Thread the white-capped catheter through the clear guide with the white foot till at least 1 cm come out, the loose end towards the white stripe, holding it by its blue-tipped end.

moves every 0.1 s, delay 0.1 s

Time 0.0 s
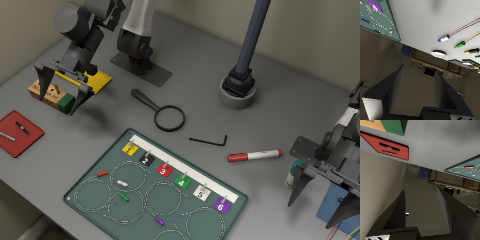C553 R424663383457551426590534472075 L557661314452555432586514451075

hold
R503500497501499500500
R507499493501498499496
R513498485503494498500
R519497478504490498492
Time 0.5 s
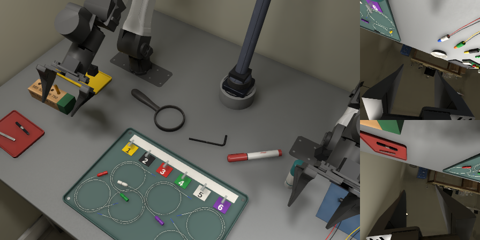C553 R425663381459552425591534474071 L557661314452555432586514451075

R524497473505486497500
R526499472506483496492
R525501473507482496500
R525503474508481496493
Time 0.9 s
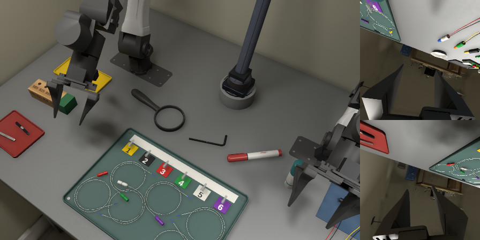C553 R434663371476559423595531494055 L557661313452555432586514451075

R525504475508481495500
R524505477507482495492
R523506477507482495500
R522506477508481496493
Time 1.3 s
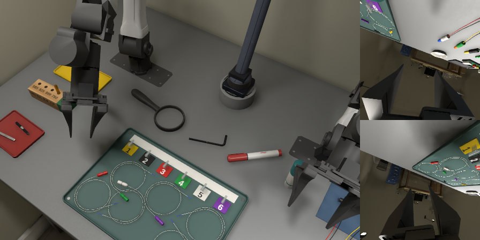C553 R444664362499568427595524521040 L557661314452555432586514451075

R522507477508481496500
R523508478507481495492
R524510478507481495500
R524511477508481495493
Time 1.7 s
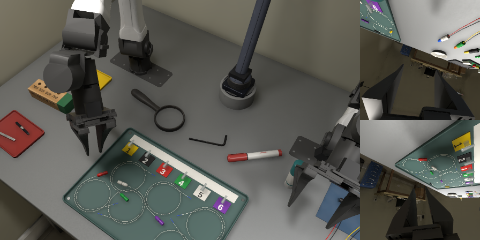C553 R452667353521574436588515546025 L557661314452555432586514451075

R525514476508481495500
R526517474508481495500
R527522474506484496500
R525526476505487497500
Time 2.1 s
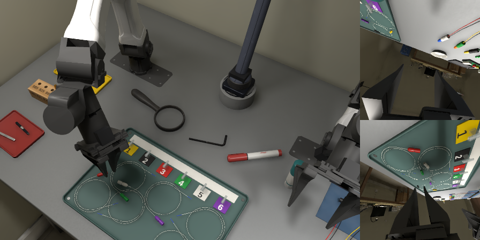C553 R461673343540578452574504567018 L557661314452555432586514451075

R518525483503492498500
R510521490502497499500
R504513497
R502507499501500500500
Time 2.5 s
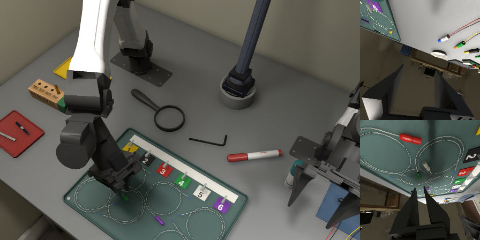C553 R467681337545579458568500573018 L557661313452555432586514451075

hold
hold
hold
R500504500501500499500
R500506501
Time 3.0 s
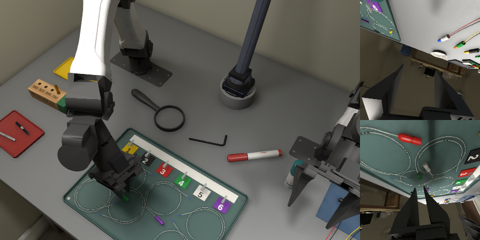C553 R467682337545579458568500573018 L557661314452555432586514451075

R502507501501500498500
R501509501501500497500
R501512501502500496500
R500514502502501496500
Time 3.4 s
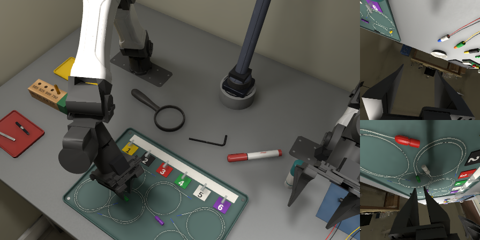C553 R467684337547578459568498573018 L557661314452555432586514451075

R500513502
R500511502501500499500
R500508501
R500507500
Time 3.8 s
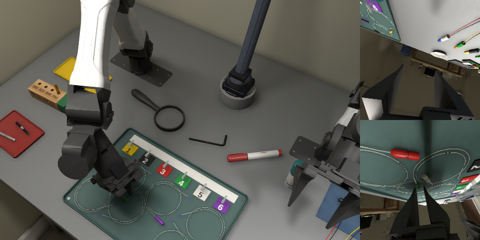C553 R467688338549577460568495573018 L557661313452555432586514451075

hold
R499506501501500500497
hold
R499506501501501499497
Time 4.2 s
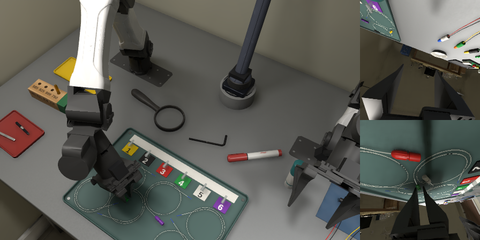C553 R468689337549577460568495573015 L557661314452555432586514451075

hold
R501506502501500500497
hold
R499506503502500500497
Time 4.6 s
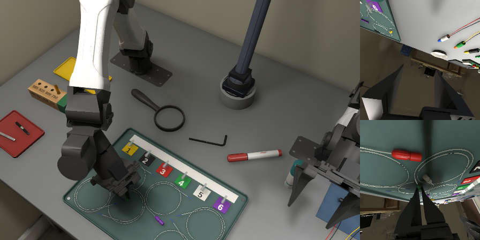C553 R468688337549577459568495573008 L557661314452555432586514451075

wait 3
R499500502501500500500
R498496501500501500500
R498493501
R496492501500501501500
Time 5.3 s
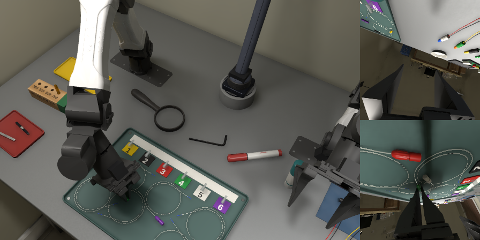C553 R467688337549577459569495573007 L557661314452555432586514451075

R493491504499501501500
R491491506499502500500
R489493508499502500500
R489496509499502500500
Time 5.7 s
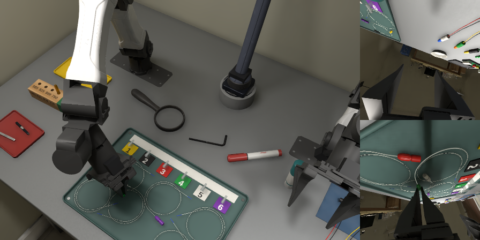C553 R465686339548577458570495571007 L557661313452555432586514451075

R490501510499503500500
R491505509
R493508506500502500500
R495509504501501500500
